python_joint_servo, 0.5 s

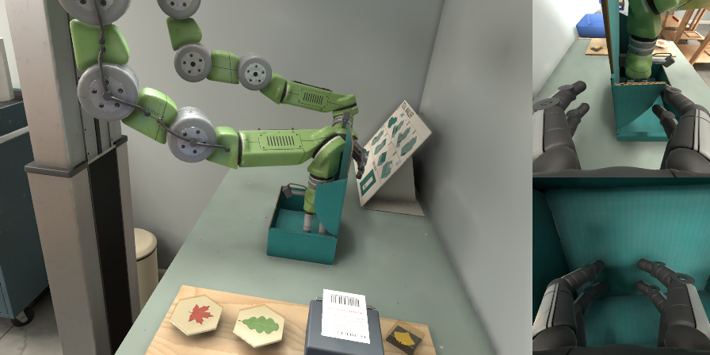R joints -24 3 43 44 36 -107 -30, 500 3 839, 1 5 -100, 3 100 5, 45, tips 18 -30 147, 18 31 146, -18 30 147, -18 -30 147. L joints 18 12 59 7 103 -126 25, 546 133 986, -2 -88 -47, -100 2 0, 100, tips 18 58 147, 18 -58 147, -18 -58 147, -18 57 147. Torso joints 798. Base. Camera 469 -868 1381, -11 91 -41, 99 15 7
right.servo_j([-0.420, 0.044, 0.759, 0.767, 0.634, -1.867, -0.532])
right.gripper.move(0.045)
right.move_thumb(0.018, -0.030, 0.147)
right.move_index(0.018, 0.031, 0.146)
right.move_middle(-0.018, 0.030, 0.147)
right.move_ring(-0.018, -0.030, 0.147)
left.servo_j([0.320, 0.203, 1.038, 0.130, 1.795, -2.208, 0.442])
left.gripper.move(0.100)
left.move_thumb(0.018, 0.058, 0.147)
left.move_index(0.018, -0.058, 0.147)
left.move_middle(-0.018, -0.058, 0.147)
left.move_ring(-0.018, 0.057, 0.147)
torso.move(0.798)
base.move(0.000, 0.000, 0.000)

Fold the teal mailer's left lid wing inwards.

right.servo_j([-0.411, -0.002, 0.831, 0.734, 0.656, -1.864, -0.550])
right.gripper.move(0.051)
right.move_thumb(0.018, -0.036, 0.148)
right.move_index(0.018, 0.030, 0.146)
right.move_middle(-0.018, 0.031, 0.146)
right.move_ring(-0.018, -0.034, 0.149)
left.servo_j([0.422, 0.228, 0.955, 0.236, 1.890, -2.373, 0.548])
left.gripper.move(0.099)
left.move_thumb(0.018, 0.056, 0.147)
left.move_ring(-0.018, 0.057, 0.146)
torso.move(0.793)
